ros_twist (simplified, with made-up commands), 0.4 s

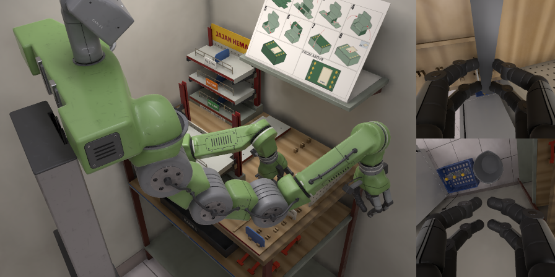R 624 -340 1067, 12 -12 -98, 3 99 -12, 6, tips 18 -12 145, 18 10 145, -18 10 145, -18 -10 145. L 525 -51 957, 26 -7 -96, 96 11 25, 14, tips 18 15 145, 18 -15 146, -18 -11 144, -18 12 145. Base. Camera -146 -879 2062, 35 68 -64, 86 -50 -6

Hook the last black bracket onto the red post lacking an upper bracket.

right_twist: {linear: {x: -0.084, y: 0.218, z: 0.033}, angular: {x: 0.40, y: 0.11, z: 0.92}}
right_gripper: {position: 0.014}
right_thumb: {thumb_x: 0.000, thumb_y: 0.000, thumb_z: 0.000}
right_index: {index_x: 0.000, index_y: 0.000, index_z: 0.000}
right_middle: {middle_x: 0.000, middle_y: 0.000, middle_z: 0.000}
right_ring: {ring_x: 0.000, ring_y: 0.000, ring_z: 0.000}
left_twist: {linear: {x: -0.037, y: -0.081, z: 0.090}, angular: {x: -0.18, y: -0.92, z: -0.46}}
left_gripper: {position: 0.000}
left_thumb: {thumb_x: 0.000, thumb_y: 0.000, thumb_z: 0.000}
left_index: {index_x: 0.000, index_y: 0.000, index_z: 0.000}
left_middle: {middle_x: 0.000, middle_y: 0.000, middle_z: 0.000}
left_ring: {ring_x: 0.000, ring_y: 0.000, ring_z: 0.000}
cmd_vel: {linear: {x: 0.000, y: 0.000}, angular: {z: 0.000}}
